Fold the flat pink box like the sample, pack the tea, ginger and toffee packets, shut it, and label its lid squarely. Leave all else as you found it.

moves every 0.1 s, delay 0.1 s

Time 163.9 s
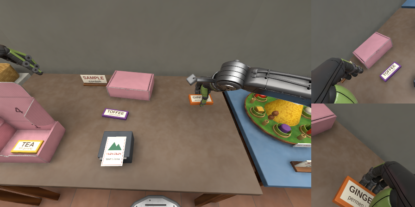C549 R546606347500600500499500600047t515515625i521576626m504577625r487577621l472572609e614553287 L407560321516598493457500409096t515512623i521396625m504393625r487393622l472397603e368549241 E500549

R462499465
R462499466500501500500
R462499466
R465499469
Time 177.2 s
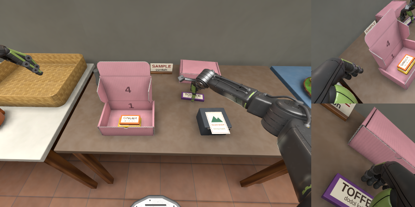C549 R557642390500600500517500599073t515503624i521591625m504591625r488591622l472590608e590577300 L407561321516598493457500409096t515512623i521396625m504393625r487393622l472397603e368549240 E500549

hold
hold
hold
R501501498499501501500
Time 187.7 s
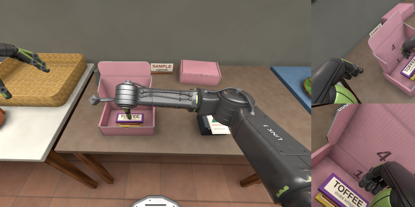C549 R476618341497600498482501598041t515518625i521573625m504574625r488574622l473576609e560573309 L413562327517598503465509407096t515512623i521396625m504393625r487393622l472397603e369549241 E500549

R518494485498483504500t500503500i500497500m500496500r500496500l500496500 L519504516509493498500
R518494485498483503500t500504500 L518504516509493498500
R518494484499482503500t500503499i500497500e533496495 L519505516509493498500
R518494485499482504500t500501499i499500500m500501500e533494494 L520505516509493499500
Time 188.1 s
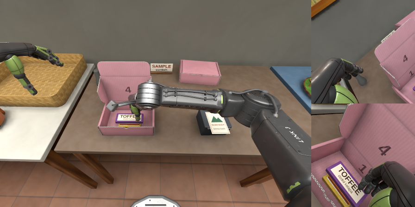C549 R483616335493600495457502590031t515523625i521569625m504570625r488570622l473573609e575573307 L420565335519597518475522406096t515512623i521396625m504393625r487393622l472397603e369550243 E500549

R519494486498483504500t500501500i500501500m500500501e532497492 L520504516509493499500
R519495486498483504500i500501500m499500500e530499490 L520504516509492498500
R518495487499484504500m500499500e529499489 L520504516509492498500
R517496490500484504500e527498489 L519505516509493499500
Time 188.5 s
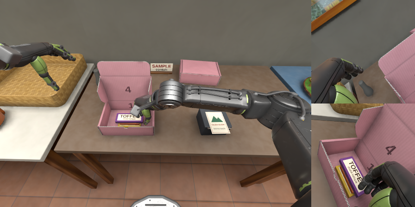C549 R491614329489599491435500576031t515524625i521570625m504570625r488570622l473572609e588572302 L428567343518593532487535407096t515512623i521396625m504393625r487393622l472397603e370551248 E500549

R517498493501484505500e526498488 L519505516509493499500
R517498496502484506500 L520505516509493498500
R517499498503485507500 L520504516509493498500
R516500501505486508500 L520505516509493499500
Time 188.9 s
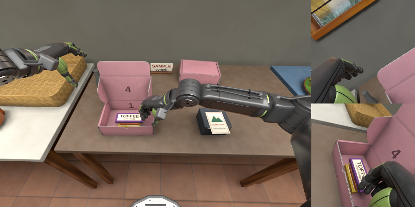C549 R497613327483598491419492559031t515524625i521570625m504570625r488570622l473572609e599571297 L436569351516588546497547412096t515512623i521396625m504393625r487393622l472397603e372553258 E500549

R516502505506487509500 L522504515509493499500e511507528
R515503507506487509500 L524504514508494499500
R515503509507487510500 L526502512507495499500
R515503509508487510500 L527503511506496499500
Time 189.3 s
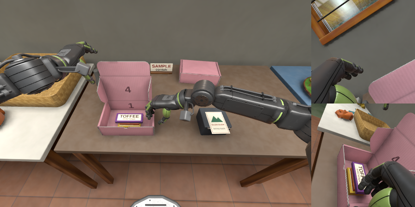C549 R503615330471596496412475540031t515524625i521570625m504570625r488570622l473572609e607574290 L446572359512581557506557418096t515512623i521396625m504393625r487393622l472397603e377557270 E500549

R515503509508487510500 L529503510506497500500
R515503509507487510500 L531502508505498500500
R515503509507487510500 L533502507504499500500e523509529
R514503509508487510500 L534502506504500500500e523506527
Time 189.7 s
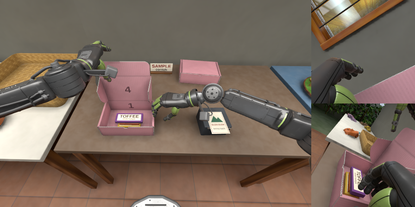C549 R509616335458591499411459519031t515524625i521570625m504570625r488570622l473572609e609581284 L459573363510577563509562422096t515512623i521396625m504393625r487393622l472397603e387562283 E500549

R514503509508487510500 L534502506504500500500
R513503509507488509500 L531502505504499500500
R508501505505492506500 L519501502
L506500500
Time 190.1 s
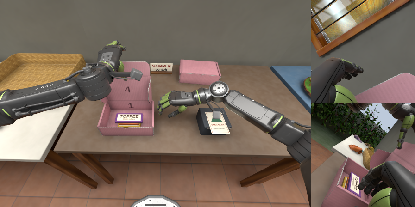C549 R514617339447585499415447501031t515524625i521570625m504570625r488570622l473572609e606588282 L471574366510574567509566426096t515512623i521396625m504393625r487393622l472397603e396566292 E500549

hold
hold
hold
hold
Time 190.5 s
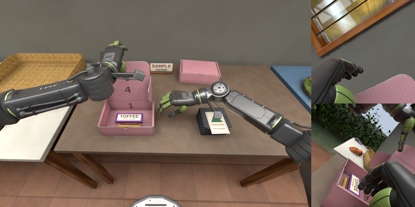C549 R514617339447585500415447500031t515524625i521570625m504570625r488570622l473572609e606588283 L472574366510574567509566426096t515512623i521396625m504393625r487393622l472397603e396566292 E500549

hold
R499499499
hold
hold
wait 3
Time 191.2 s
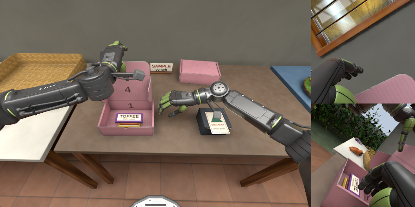C549 R514617339447585500415447500031t515524625i521570625m504570625r488570622l473572609e606588283 L472574366510574567509566426096t515512623i521396625m504393625r487393622l472397603e396566292 E500549

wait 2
R490509499 L500504503
R482519500 L500509507
R483521500 L499512509
R490517500 L499511509
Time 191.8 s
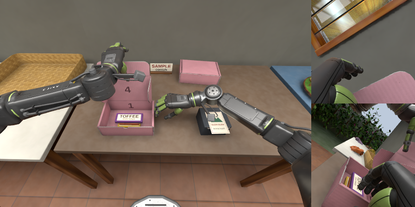C549 R508624339447585499415447500031t515524625i521570625m504570625r488570622l473572609e601592284 L471578369510574567509566426096t515512623i521396625m504393625r487393622l472397603e397567292 E500549

R496515498e495504501 L499511508
R500512498 L500509507
R501507499 L500505504
L500502501
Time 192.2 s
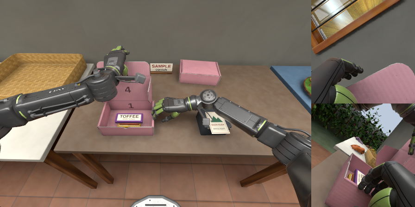C549 R507628339446584500416446500033t515524625i521572625m504572625r488570622l473572609e600593284 L471582372510574567509566426096t515512623i521396625m504393625r487393622l472397603e398570293 E500549

hold
Ri500497500
R499505499500500498500m500497500
hold
Ri500497500m499496500 L499498499
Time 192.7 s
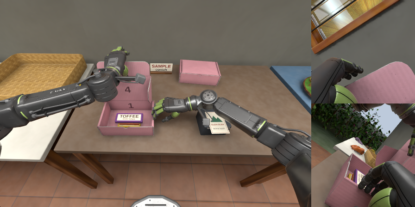C549 R507628339446584500416446499032t515524625i521571626m504572625r488570622l473572609e600593284 L471582372510574567509566426096t515512623i521396625m504393625r487393622l472397603e398570293 E500549

Ri500496500
hold
Ri500496499m500496500
hold
Rm500496499
hold
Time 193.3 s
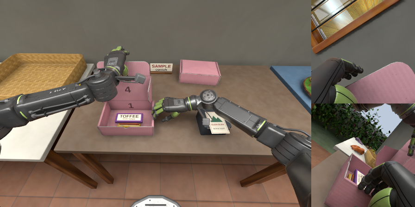C549 R507628339446584500416446499031t515524625i521570625m504570625r488570622l473572609e600594285 L471582372510574567509566426096t515512623i521396625m504393625r487393622l472397603e398570293 E500549

L499504505
R501507499 L499511514e503502502
L500514510505500500500e503508500
L500512497512499499500e502517495
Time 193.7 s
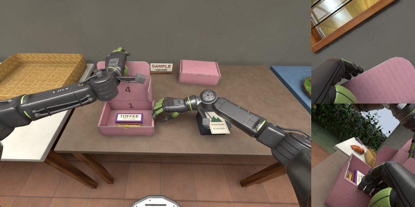C549 R507628339445584500416445499031t515524625i521570625m504571625r488570622l473572609e600594284 L471586376509572569509568428096t515512623i521396625m504393625r487393622l472397603e399571293 E500549

Rm501495500 L500510484515498499500
L500509476514498499500
L500516475512498499500
Ri500496500 L499524478509499498500
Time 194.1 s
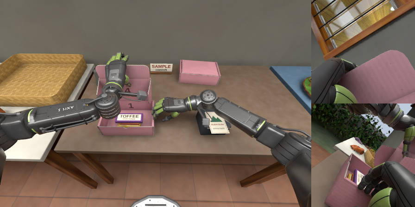C549 R507628340446584501416446500031t515524625i521570625m504571625r488570622l473572609e599594285 L470587369506555583510583445096t515512623i521396625m504393625r487393622l472393601e397580289 E500549

L499533484506499497500l500503502e501520490
L500542493504499497500
Ri500500499m500495499 L500536503506499497500l499504502
R500507499 L500531507507500497500l500503502
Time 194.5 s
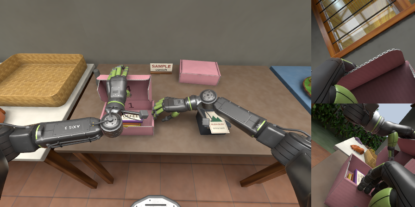C549 R507628340446584500416446499030t515524625i521568625m504571625r488570622l473572609e600594285 L470599364505548588511587452096t515512623i521396625m504393625r487393622l472396602e399587286 E500549

L500522506506500498500
Ri499501501m500494500 Ll500503502
Lm500501500r500503501l500501501
Lm500502500
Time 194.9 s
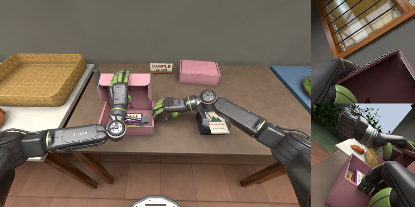C549 R507628340446584501416446499031t515524625i521569625m504571625r488570622l473572609e599594285 L470603366506542590511590457096t515512623i522393624m504392625r488390621l472397603e400590285 E500549

Ri500501500 Li499502501r500504501
Lm500503500r500505501
Ri501501500m500493499 L497504496493500499500i499503501l500501500
L494500488486501499500r500505501l499500500
L492498483482502499500i499504501m500503501r499506502l499500500e482482495
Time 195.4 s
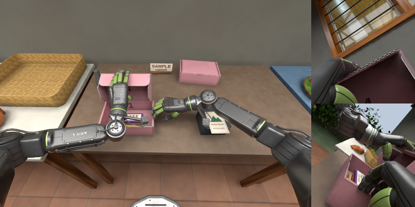C549 R507628340446584501416446499031t515524625i521569625m504571625r488570622l473572609e599594285 L470603365506547588511587452096t515512623i521393624m504392625r488391621l473397603e398588284 E500549

L490498482480502499500r499506502
L491497483480502499500r499506502l499499500
Rm500492499 L493497484480503499500i499503501m500499500l498499500
L495496487480503499500
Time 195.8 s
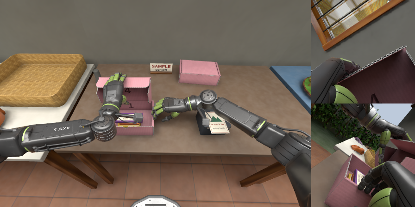C549 R507628340446584501416446499031t515524625i521569625m504571625r488570622l473572609e599594285 L467601356509569572510571431096t515512623i521395624m504395626r488396622l473395602e391580282 E500549

Ri499501500 L497495488481502500500r499501500
Ri499502500m499492499 L498494489481502500500r500497499
L498494489482503500500r500496499e495478503
Ri500502500 L498495487482503500500i500501500
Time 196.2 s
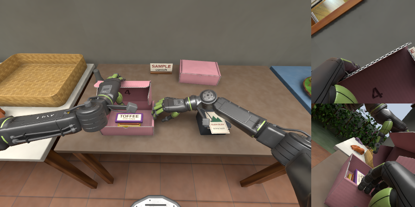C549 R507628340446584500416446499031t515524625i520569625m504571625r488570622l473572609e599594285 L466599350512586549507549413096t515512623i521395624m504394625r487396622l472396602e388572283 E500549

L498497483483502500500
L498501477484502500500
L498505472485502500500i500502501l499499499
Ri501502501m500491499 L498508473484502500500i500504501
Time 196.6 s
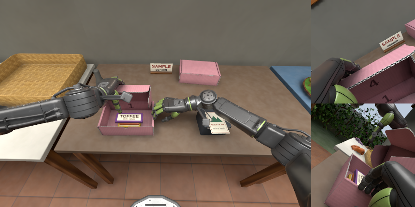C549 R507628339445584500416446499031t515524625i520569625m503571625r488570622l473572609e599594285 L466599341513595527503527404096t515512623i521394624m504394625r487394622l472396603e386567283 E500549

L498510477483502500500i500506502
L498511480482502500500i500506501l500498499
L499511481482502500500i499506502
L499508487487502500500i499506501
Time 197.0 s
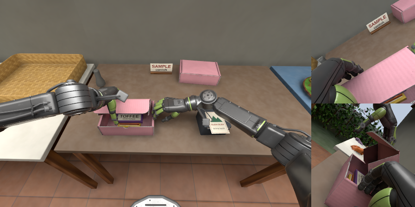C549 R507628340445584500416445499031t515524625i521569625m504570626r488570622l473572609e600594285 L465604330514599502500502400096t515512623i521398625m504393625r487393622l472397603e386565282 E500549

Ri500503500m501491498 L500503494i499507502
hold
Li499507502
hold
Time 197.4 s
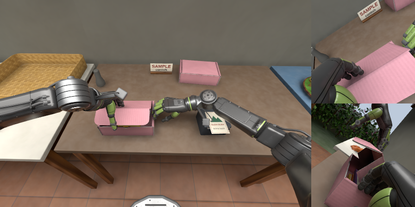C549 R507628340445584500416445499031t515524625i521569625m504570625r488570622l473572609e600594285 L465605328514599494499494400096t515512623i521401626m504394625r487393622l472396602e386565282 E500549

hold
Ri500504501
Rm499491498 Li500503500
Lt500496501i501504501m500502500r500502500l500502501
L500501502t500489502i501498500m500512500r500512500l501509505
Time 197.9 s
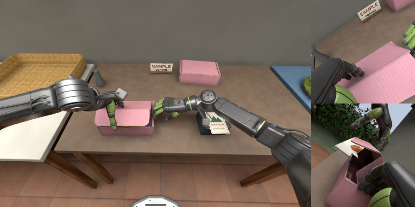C549 R507628340445584500416445499031t515524625i521569625m504570625r488570622l473572609e600594285 L465605328514599494499494400096t515512623i520403626m504394625r487393622l472396602e386565282 E500549

L500504506499500500500i501496499l501508504
L501505508i500495499m500505500r500505500l500506503
L501506509499500500500t500495501i500501500m500499500r500501500l500501500
L501506509499500500500t500495501e501498503
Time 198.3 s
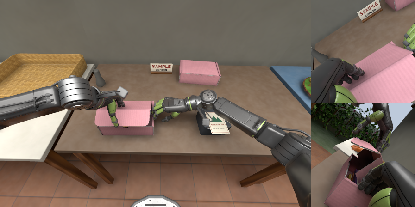C549 R507628340446584500416446499031t515524625i521569625m504570625r488570622l473572609e600594285 L466607330514599493499493400084t515501625i521401626m504403625r487404622l472404607e387566283 E500549

L500506509e502499503
Ri501505501 L501505508499500500500t500497500i500499499m500501500r500501500
L501506508
L500508508504499500500
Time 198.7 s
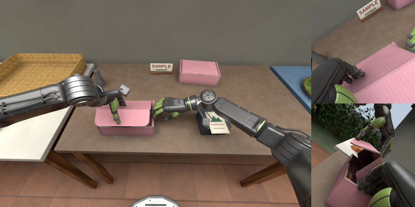C549 R507628340445584500416445499031t515524625i521569625m504570625r488570622l473572609e600594285 L466609334514599491499492400079t515498625i521406627m504402625r487404622l473404606e388566285 E500549

L500511508510499500500t500496500i500498499m500501500r500501500l500501501
L500513509511499500500t500496500
Rm500490497 L500513512508499500500
L500511515t500494500i500496498m500501500r500501500
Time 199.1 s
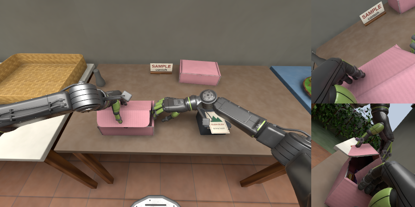C549 R507628340446584500416446499031t515524625i521569625m504571625r488570622l473572609e600594285 L466614339514599503500503400080t515500625i521408628m504403625r487405622l473404607e388570284 E500549

Rm501490497 L500510517499500500500
L500507513498500500500t501492501i500495498
L500503507
Ri500505501m500489497 Li500496498
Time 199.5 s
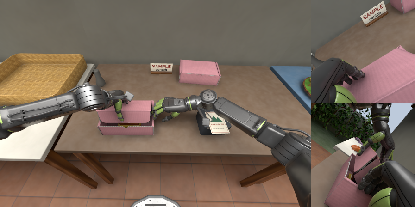C549 R507628340446584500416446499031t515524625i521570625m504571625r488570622l473572609e600594285 L466617344514599502500502400081t515501624i520407628m504403625r487406622l473405607e390571285 E500549

hold
Lt501490501i500497498m500501500
L499503499505499500500t502489501i500498499
L499508496511499500500t502487501i500499499m500502500
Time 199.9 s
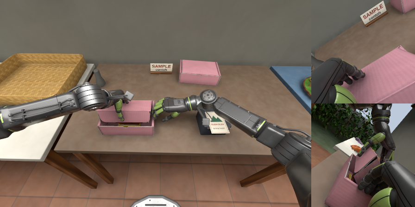C549 R507628340446584500416446499029t515524625i521572626m504564624r488570622l473572609e600594285 L466618344514599505500505400079t514499625i520406628m504404625r487406622l473405607e389572284 E500549

Rm500501501 L500510492514498499500t502491501i500499499r500501500l500501500
Rm500508502 L501510491515498499500t502494501i500498499m500500501
Ri500499500m500508502 L501507493511499499500t503495501i500498499e498509492
Ri500498500m500505501 Li500499499m500501500
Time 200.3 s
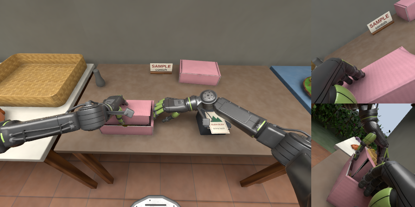C549 R507629340446584500416446500032t515524625i521574626m504568625r488570622l473572609e600594285 L466622342514596525502525403078t514498625i520406628m504404626r487406622l473406607e388577279 E500549

Li500499499m500501500
Ri499497500 Li500498499
Rm500501500 Li500498499r500501500
Ri499496500 L500495499495500500500i500498499
Ri500495499 L500489500487501500500i500498499
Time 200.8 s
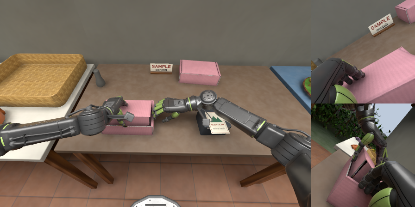C549 R507629340446584500416446500032t515524625i521573626m504570625r488570622l473572609e599594285 L466622341514597522502522402079t515499625i520407628m504404626r487406622l473406607e387576280 E500549

L500486493487502500500i500498499
Ri500495499 L500486481492501500500i500499499
Ri500494499 L499490472i500499499
L499493470501500500500i500499499m499502500
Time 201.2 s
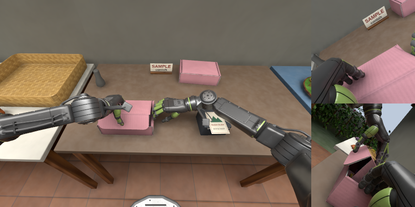C549 R507628339446584500416446500032t515524625i521573625m504570625r488570622l473572609e599594284 L466616334514599509501509400075t516495626i520407628m504403626r487407621l473406607e386572280 E500549

Ri500493499 L500502475502500500500t499499500i501498499m500501500r500501500
L500512485t499498500i501499499m500501500r501500500l500499500
Ri500493500 L500517491501500500500t499497500i500499499m500502500r500499500
Ri500492500 L500519492t499496500i500499499e500507496
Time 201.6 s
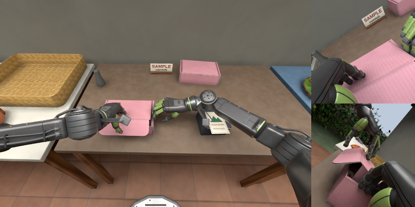C549 R507628340446584500416446500032t515524625i521572625m504570625r488570622l473572609e599594284 L466620327514598512501512401071t516493626i521409628m504403626r488407622l473405607e385575277 E500549

L500519491501499500500t500496500i500499499r499500500e500508496
Ri499492499 L500518492t500496500i500499499m500503500r500501500e500510495
L501513494501500500500t500495500i500500499m500504500e500508496
Ri500491498 Lt500494499i500500498e500503499
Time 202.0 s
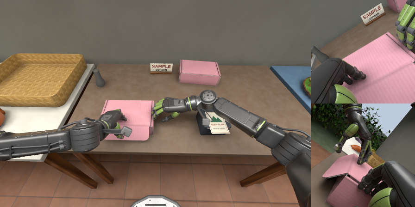C549 R507628340446584500416446500032t515524625i521571626m504570625r488570622l473572609e599594285 L466626325514598516501516401066t516488626i520411628m504402625r487407622l473405607e385578275 E500549

Lt500494499i500502498m500507500
Lt499515499i501494497m500505501r500499500
Ri500491498 Li501494497m500506501r500498500
R500499500500500500500 L500499500500500500500
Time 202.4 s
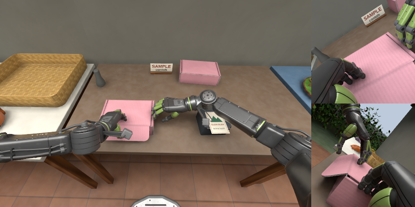C549 R507628340446584500416446500031t515524625i521571626m504570625r488570622l473572609e599594285 L466626325513598517501517401077t515495625i521406625m504401624r487406621l473405607e385578275 E500549

Li500500499m500508501
Ri500493498 Li500501501m500507501
Ri500504501 Lm499506501
R500499498i500507502
